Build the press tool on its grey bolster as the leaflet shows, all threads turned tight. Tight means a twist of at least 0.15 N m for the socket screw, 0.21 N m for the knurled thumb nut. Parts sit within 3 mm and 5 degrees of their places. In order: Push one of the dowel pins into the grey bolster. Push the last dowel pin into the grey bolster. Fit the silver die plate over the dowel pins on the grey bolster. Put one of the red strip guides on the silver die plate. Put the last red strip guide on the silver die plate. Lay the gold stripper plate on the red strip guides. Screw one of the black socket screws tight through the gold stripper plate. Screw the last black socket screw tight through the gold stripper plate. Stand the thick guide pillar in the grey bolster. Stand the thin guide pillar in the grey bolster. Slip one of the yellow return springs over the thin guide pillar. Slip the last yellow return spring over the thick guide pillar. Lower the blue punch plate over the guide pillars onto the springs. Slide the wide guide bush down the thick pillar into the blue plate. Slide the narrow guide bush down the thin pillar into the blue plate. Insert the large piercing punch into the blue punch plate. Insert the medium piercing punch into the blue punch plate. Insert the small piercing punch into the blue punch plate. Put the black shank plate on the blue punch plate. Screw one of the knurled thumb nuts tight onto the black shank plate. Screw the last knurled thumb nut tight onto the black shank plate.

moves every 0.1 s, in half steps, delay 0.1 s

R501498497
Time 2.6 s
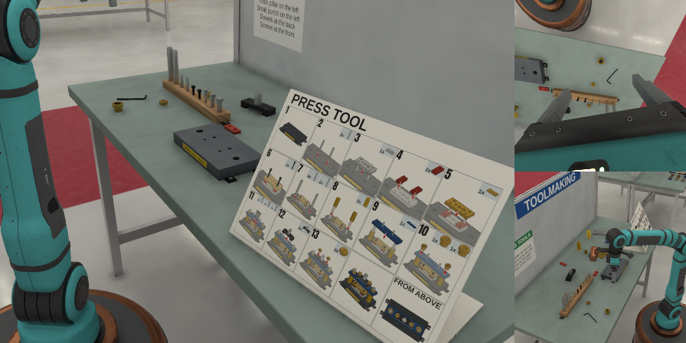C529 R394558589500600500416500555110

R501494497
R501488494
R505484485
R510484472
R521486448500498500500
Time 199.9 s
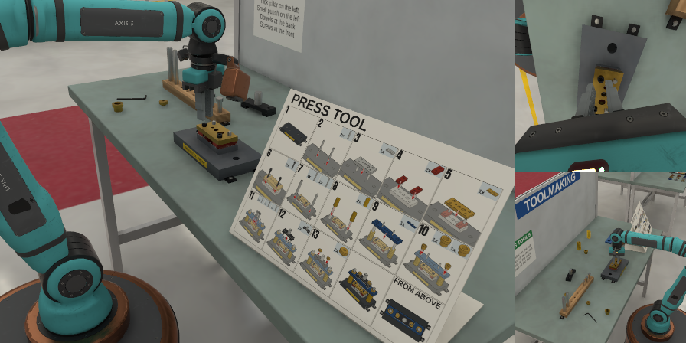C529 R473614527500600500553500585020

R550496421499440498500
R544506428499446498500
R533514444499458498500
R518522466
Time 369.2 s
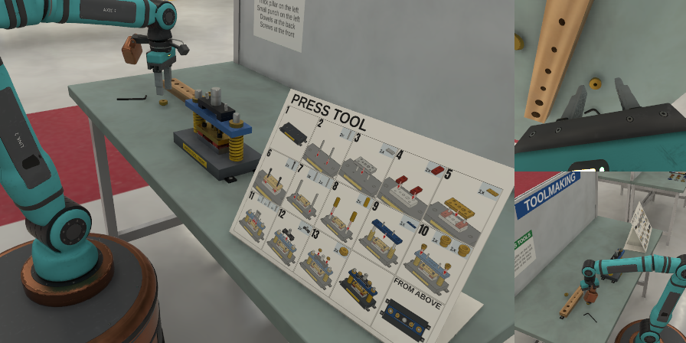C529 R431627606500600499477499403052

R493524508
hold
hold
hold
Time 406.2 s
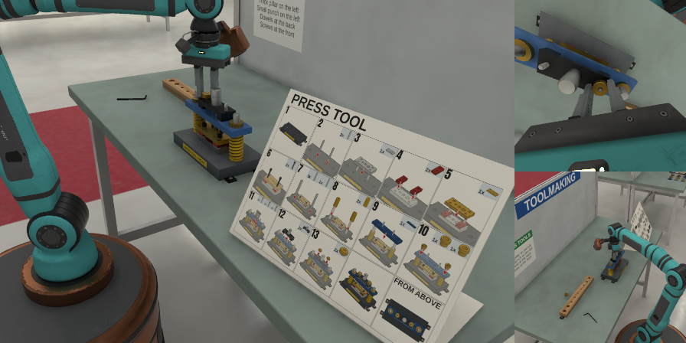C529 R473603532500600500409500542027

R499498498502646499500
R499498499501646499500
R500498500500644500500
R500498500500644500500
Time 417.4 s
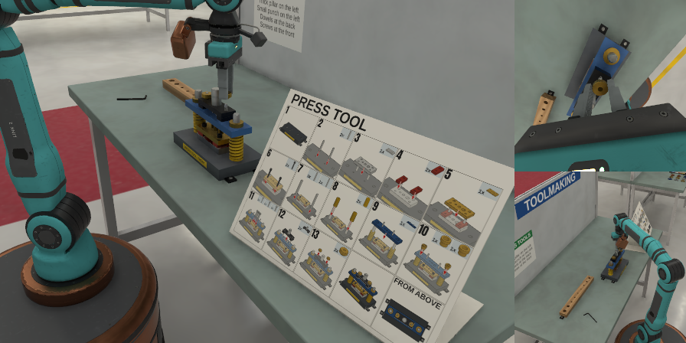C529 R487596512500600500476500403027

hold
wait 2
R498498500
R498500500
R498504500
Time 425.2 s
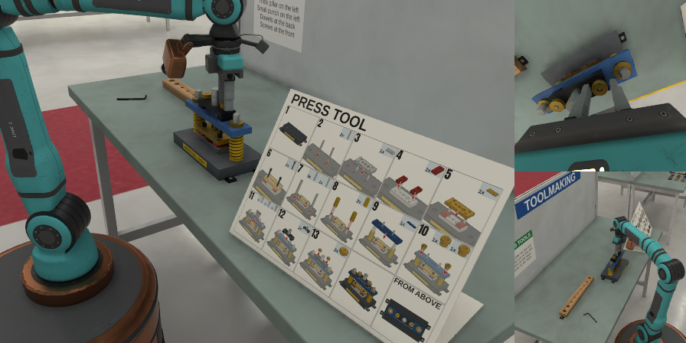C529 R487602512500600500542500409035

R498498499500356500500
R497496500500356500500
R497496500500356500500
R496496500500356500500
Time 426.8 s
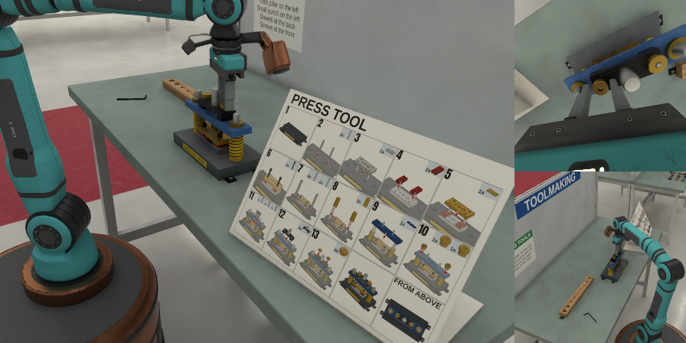C529 R487602512500600500453500588035

R497496498500354500500
R497498500501356501500
R497498499501356502500
R497498499500356500500
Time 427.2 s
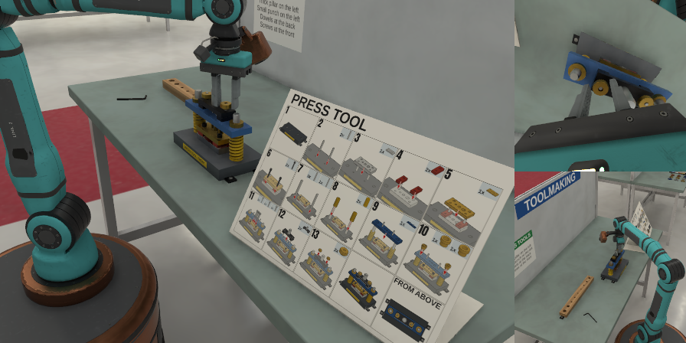C529 R487601512500600500404500527035

R498498498500356500500
R496498500500356500500
R498498500500354500500
R498498499500354500500
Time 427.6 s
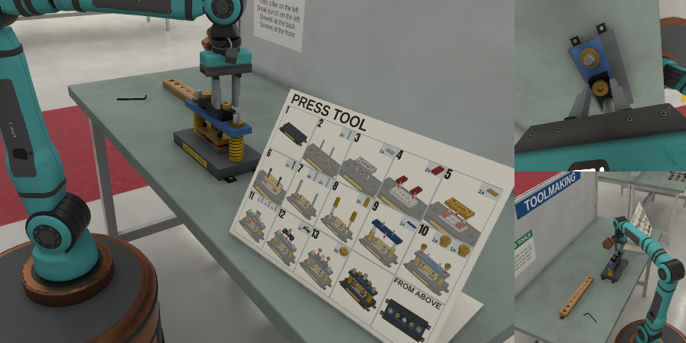C529 R487602512500600500414500450035

R497498500500356500480
R497498500499386501500
R497496499500430500500
R497496499501494502500
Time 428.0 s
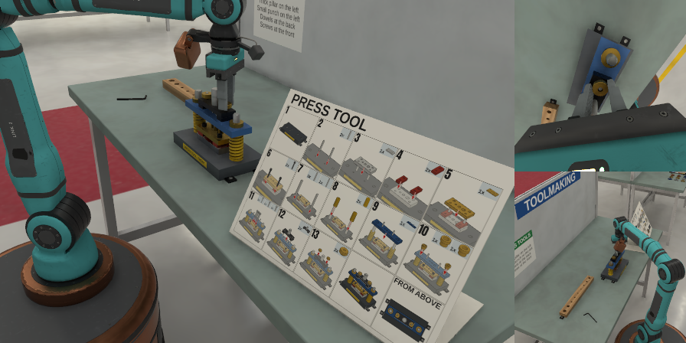C529 R487602512500600500469500405027

R498498499500560500500
R498498499500606500500
R497498499500632500500
R497498499500640500500
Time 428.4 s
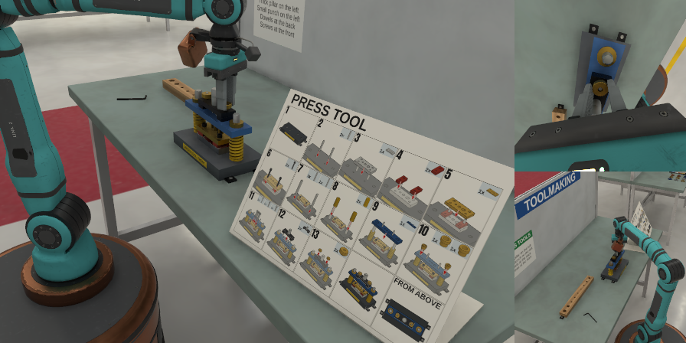C529 R487602512500600500443500418027

R497498500500644500500
R497498500500644500500
R498498499500646500500
R498498499500646500500
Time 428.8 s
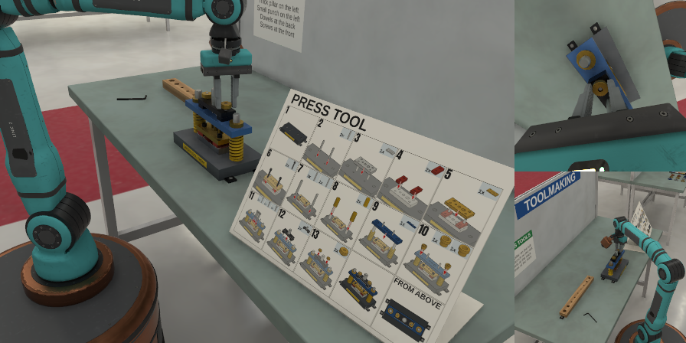C529 R487602512500600500401500483027

R498498500500646500500
R498498500500644500500
R497498499500644500500
R499498498500644500500
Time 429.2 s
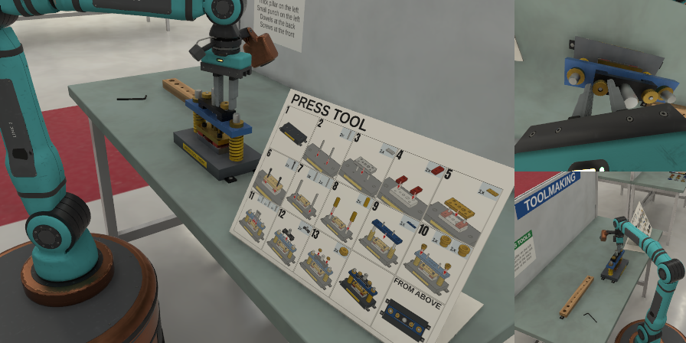C529 R487602512500600500420500560027

R499498499501646499500
R498498499500646500500
R500498500500646500500
R500498498500644500500
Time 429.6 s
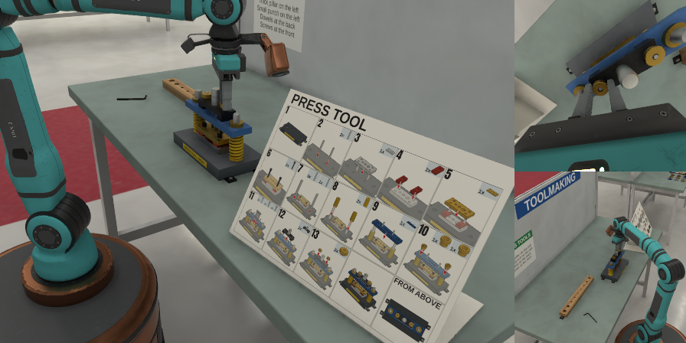C529 R486602512500600500487500599027

R500498498500644498500
R500498498500644498500
R499498498499644498500
R501498497500646500500
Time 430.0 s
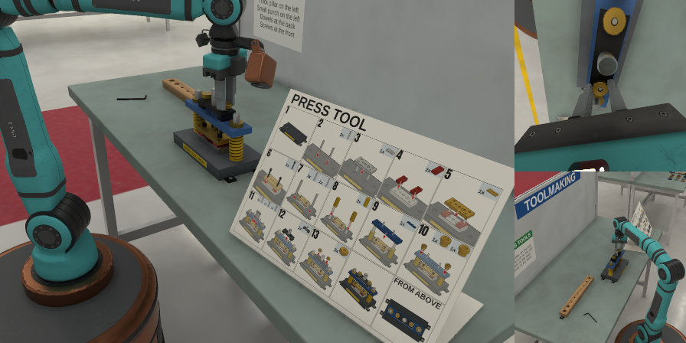C529 R486602512500600500562500578027

R500498497500646500500
R499498497500646500500
R499498497498628499500
R498498498498600500500
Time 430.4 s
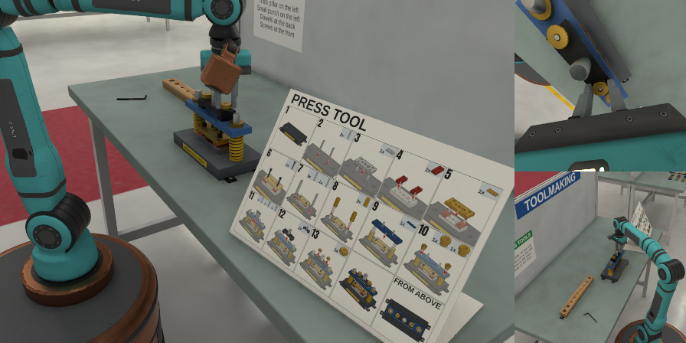C529 R487602512500600500600500509027

R498498496500574500500
R497498496500558500500
R497498497500552500500
R499498496500550500500
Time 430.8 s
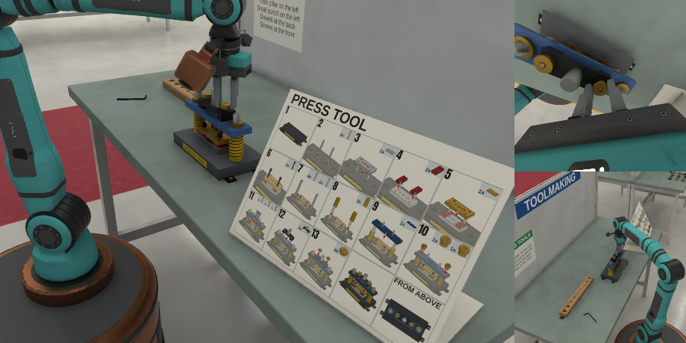C529 R487602512500600500594500467027

R499498496500560500500
R498498496498586501500
R498498497500614500500
R498498497500634500500
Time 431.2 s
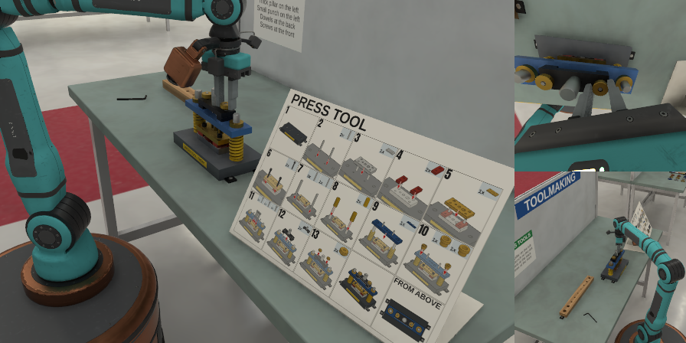C529 R487602512500600500575500434027

R497498497500632500500
R497498498500594500500
R497498497500552500500
hold
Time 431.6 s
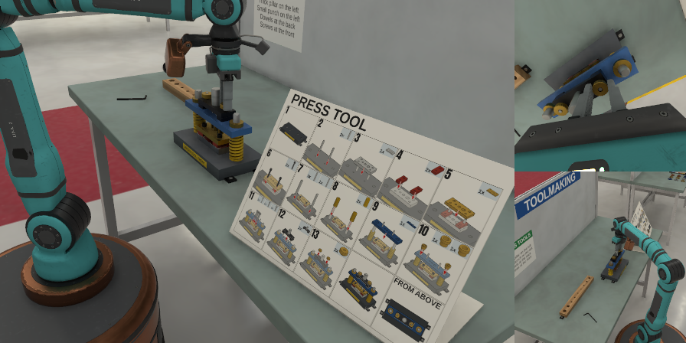C529 R487602512500600500520500402027

hold
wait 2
R498498500500500500500
hold
hold
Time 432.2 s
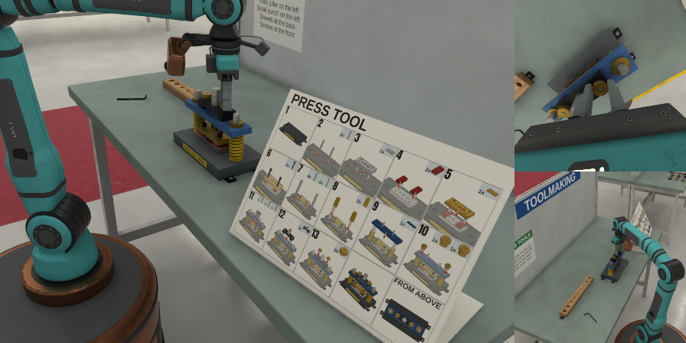C529 R487602512500600500515500401027

hold
R496498497500498500510
R496498497500490500508
R496498497500454500500
R496496499500410500500
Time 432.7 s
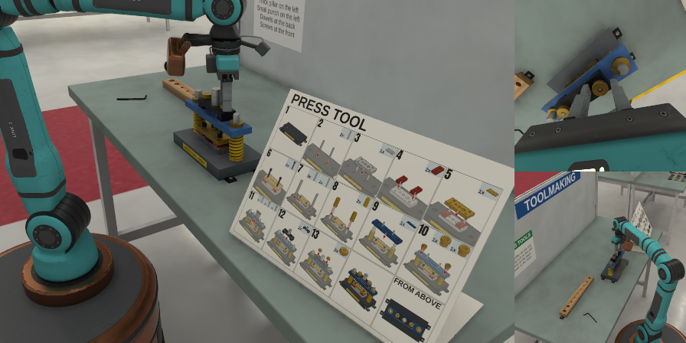C529 R487602512500600500516500401035

R498496500500378500500
R498498499500362500500
R498498499500358500500
R497498500500356500500
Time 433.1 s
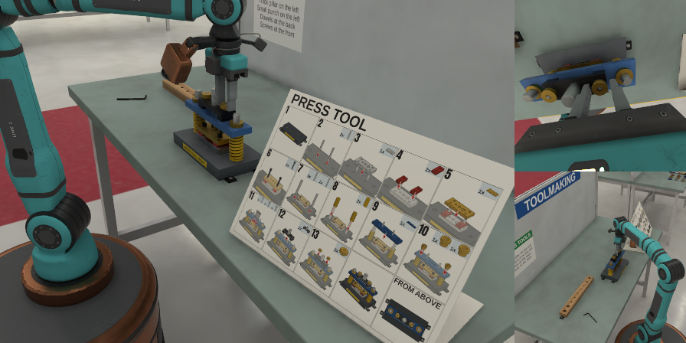C529 R487602512500600500566500425035

R497498500499356498500
R497498499499356498500
R496498499500354498500
R496496500500354500500
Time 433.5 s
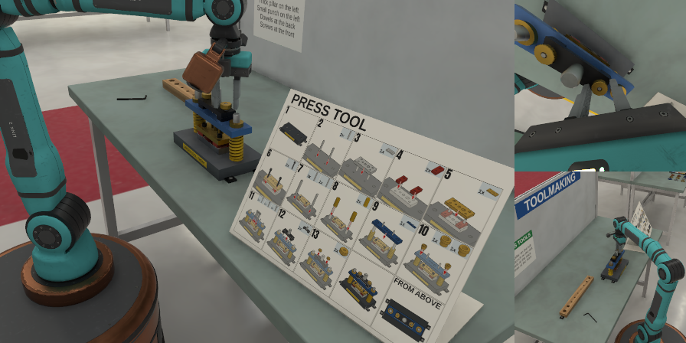C529 R487602512500600500600500495035

R496496499500354500500
R498498499500356500500
R498498499501356498500
R497498500501356499500
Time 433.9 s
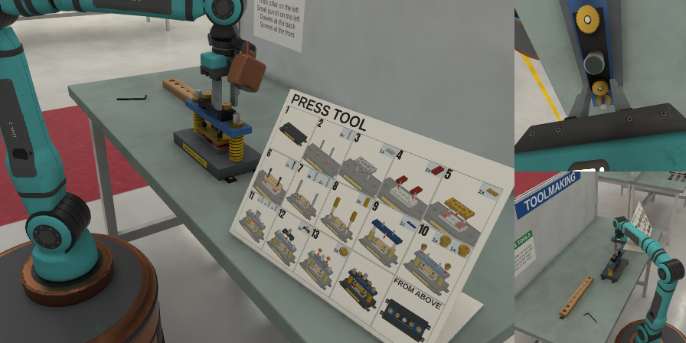C529 R487602512500600500572500569035

R497498500502356499500
R497498499500356500500
R498498498500356500500
R496496500500354498500
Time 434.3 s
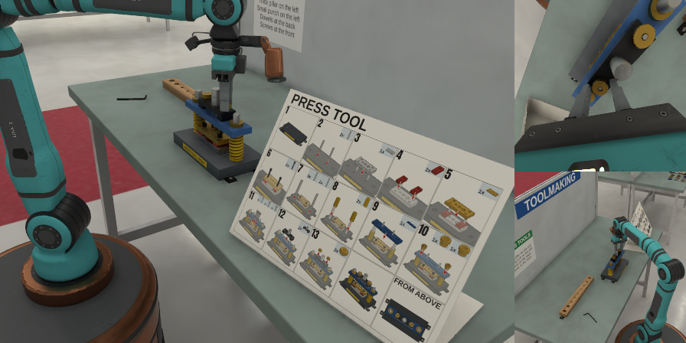C529 R487602512500600500501500600035

R496496499502354498500
R496496498503354499500
R498498499500356500500
R499498499500356500500
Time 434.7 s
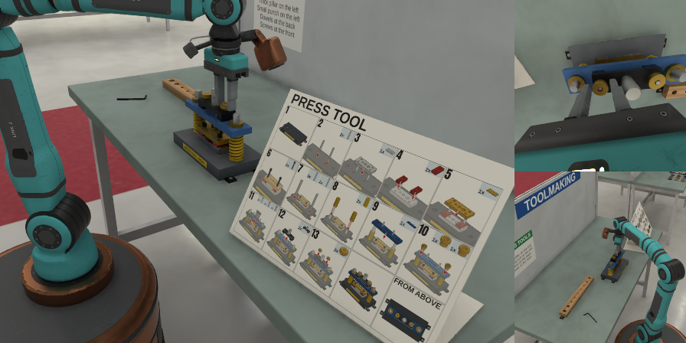C529 R487602512500600500428500570035

R497498499500356500500
R497498499500356500500
R498498500500356500500
R498498500500354500500
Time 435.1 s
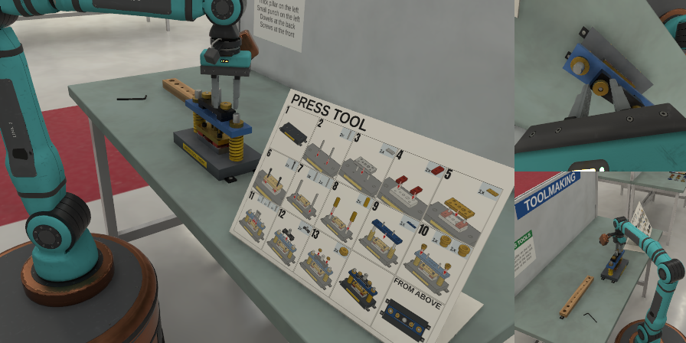C529 R487602512500600500400500497035

R496498499500354500500
R496498498500354500500
R497498500499356502480
R499498501499386501500
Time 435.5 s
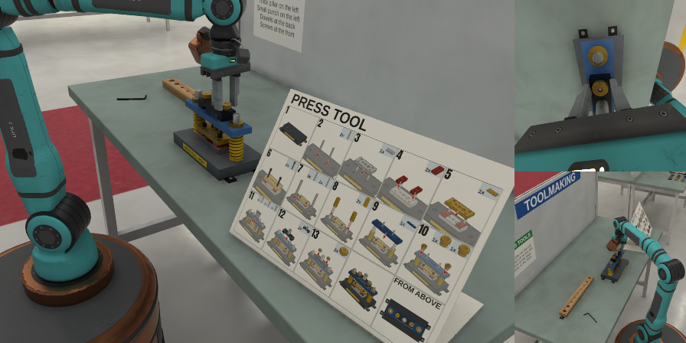C529 R487602512500600500433500426035

R498498501498430501500
R497498499500496500500
R498498499500560500500
R498498499500606500500
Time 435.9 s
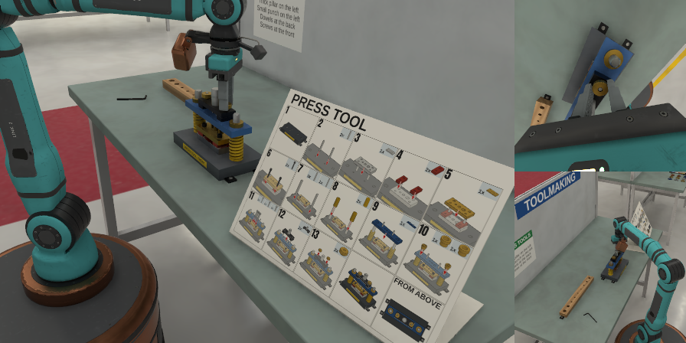C529 R487602512500600500474500403027

R497498499500632500500
R497498499500640500500
R497498500500644500500
R497498500500644500500
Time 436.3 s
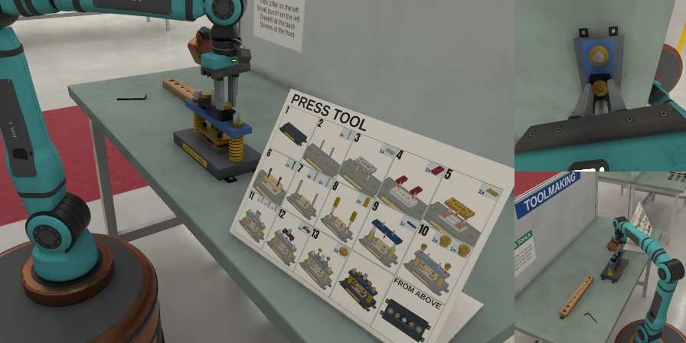C529 R487602512499600500421500438027

R498498499500644500500
R498498499500644500500
R498498500500646500500
R498498500500646498500
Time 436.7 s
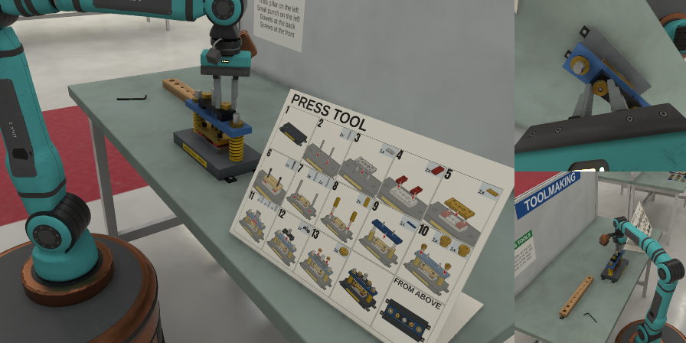C529 R487602512499600500401499513027

R497498499499646498500
R499498498499644498500
R499498499500644500500
R500498500500644500500
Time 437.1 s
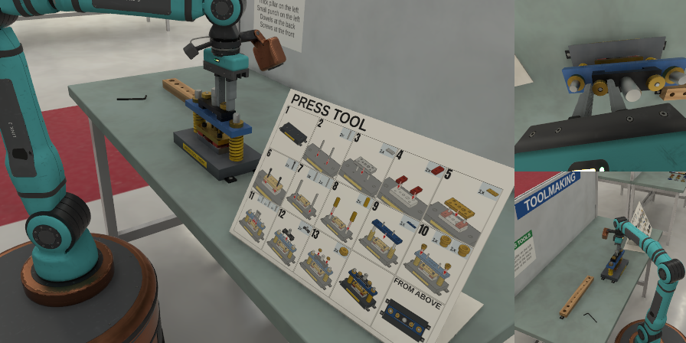C529 R486602512500600501441500581027

R500498500500646500500
R500498500500646500500
R500498498498646500500
R500498498498644500500
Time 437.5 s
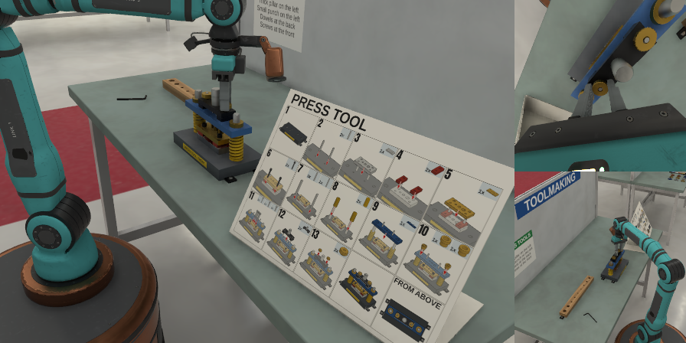C529 R486602512500600501517499598026

R499498498500644500500
R499498498500644500500
R499498499499646499500
R499498497498646499500
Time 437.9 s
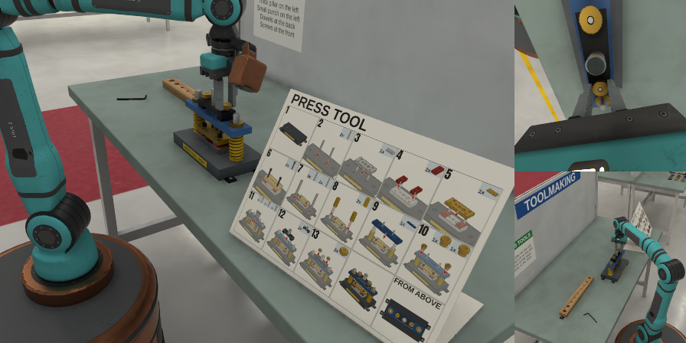C529 R486602512500600500583500556026

R499498497500646500500
R498498498500644500500
R498498498500644500500
R498498498500644500500
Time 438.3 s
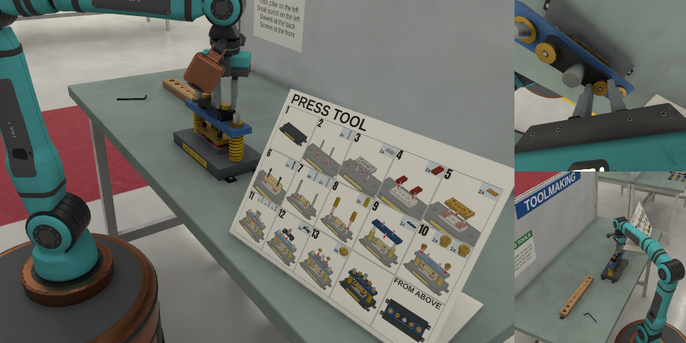C529 R487602512500600500598500479026

R499498498500646500500
R499498498500646500500
R497498497500632500500
R497498498500592500500
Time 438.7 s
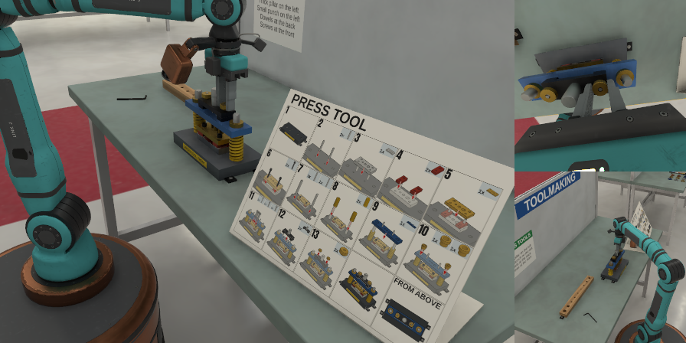C529 R487602512500600500553500415026

hold
hold
hold
hold
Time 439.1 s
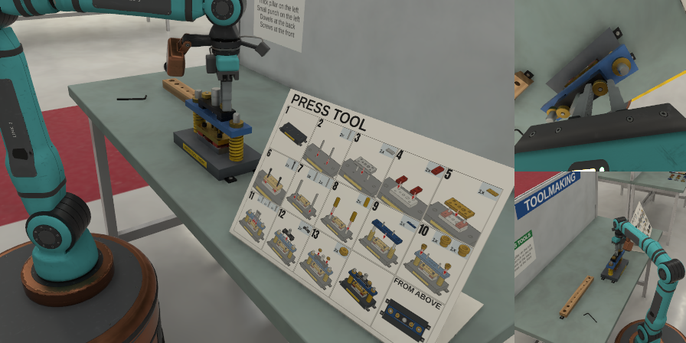C529 R487602512500600500516500401026

hold
R498498498500498500510
R498498498500490500508
R498498500500452500500
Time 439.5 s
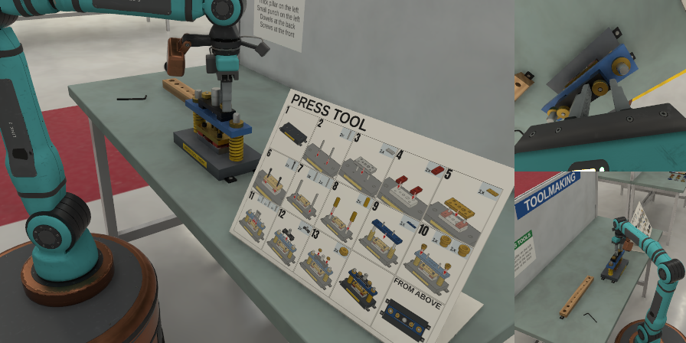C529 R487602512500600500515500401036

R498498500500410500500
R496498499500378500500
R496498499500362500500
R497498501500358500500
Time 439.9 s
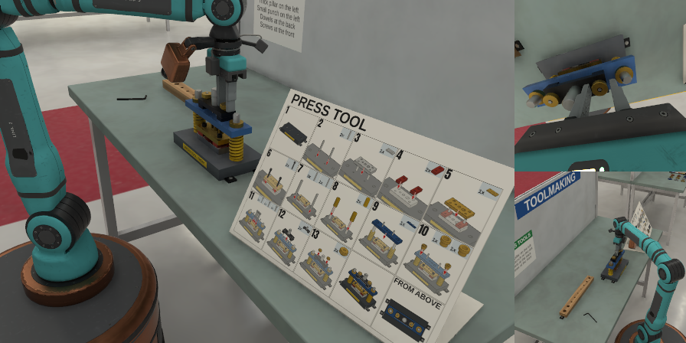C529 R487602512500600500559500419034

R497496500500356500500
R497496500500356500500
R497496499500356500500
R498498499500356498500
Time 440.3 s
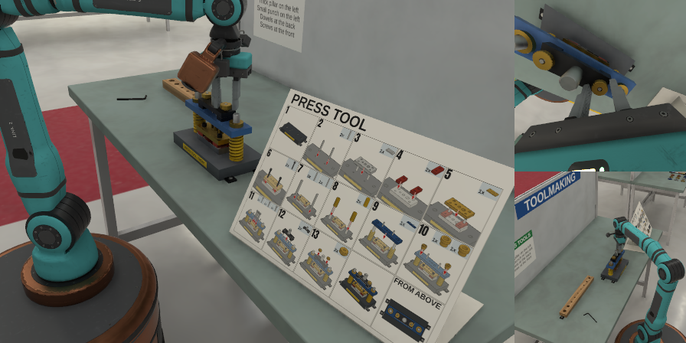C529 R487602512500600500599500485034

R498498500500354498500
R496498499500354498500
R496498500500354500500
R496498500500356500500
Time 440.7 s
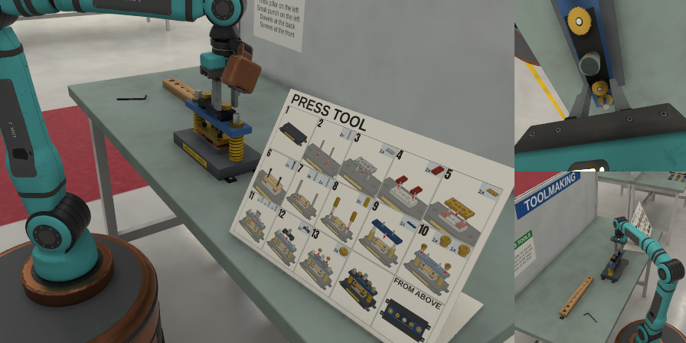C529 R487602512500600500579500561034

R497498500500356500500
R497498499502356499500
R497498499502356499500
R498496498502356500500
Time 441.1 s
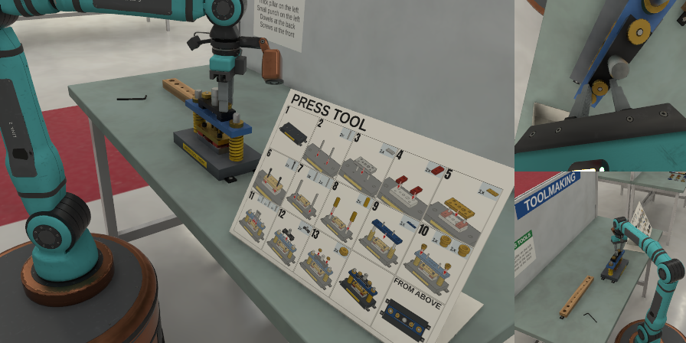C529 R487602512500600500511500599034

R498496498500354498500
R498498500500354498500
R496498498500354500500
R497498501500356500500
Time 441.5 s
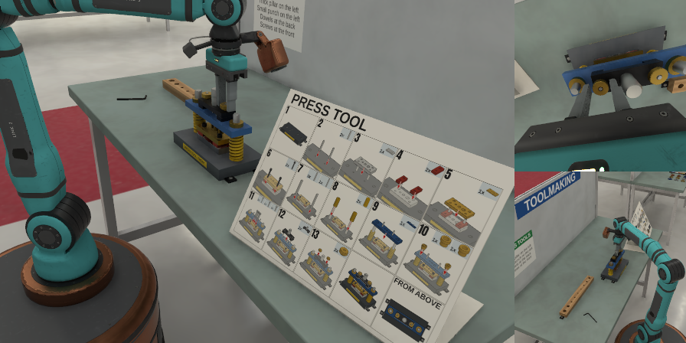C529 R487602512500600500436500577034

R497498500501356501500
R497498499501356502500
R497498499500356500500
R498498498500356500500
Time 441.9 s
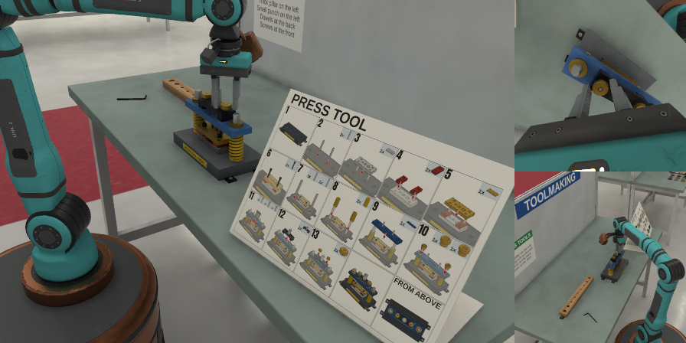C529 R487602512500600500400500507034

R498496500500356500500
R498496500500354500500
R498498499500354500500
R497498500500356500480
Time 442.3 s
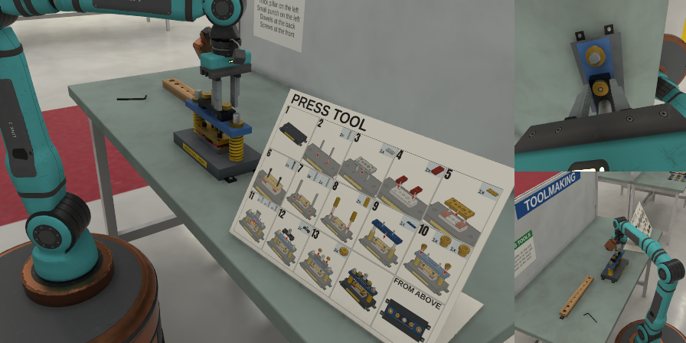C529 R487602512500600500426500433034

R497498500499384501500
hold
R497498499501496502500
R498498499500560500500
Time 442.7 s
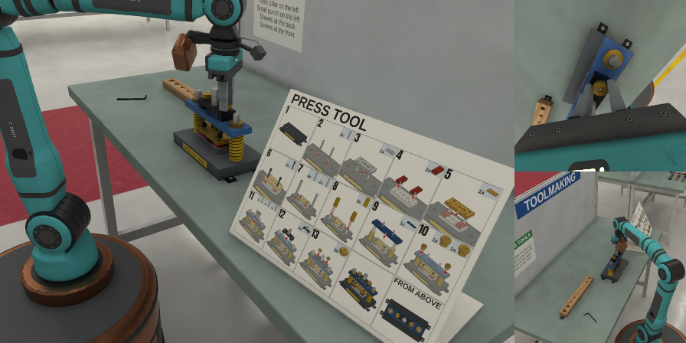C529 R487602512500600500475500403027

R498498499500606500500
R497498499500632500500
R497498499500640500500
R497498500500644500500
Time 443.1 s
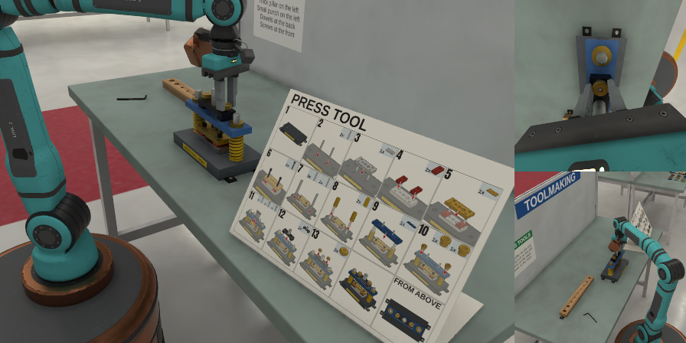C529 R487602512500600500428500431027

R497498500500644500500
R498498499500644500500
R498498499500644500500
R498498500500646500500
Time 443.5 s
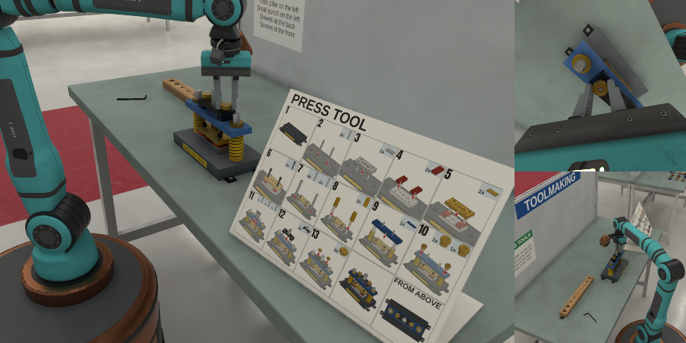C529 R487602512500600500400500503027

R498498500500646500500
R497498499500646500500
R499498498500644500500
R499498499500644500500
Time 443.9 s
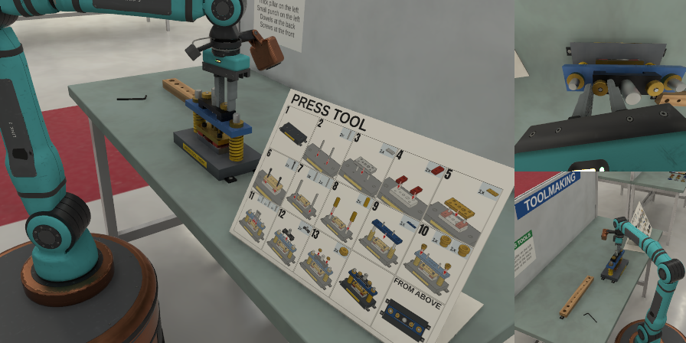C529 R486602512500600500433500575027

R500498500500644500500
R500498500501646498500
R500498500499646498500
R500498498500646498500
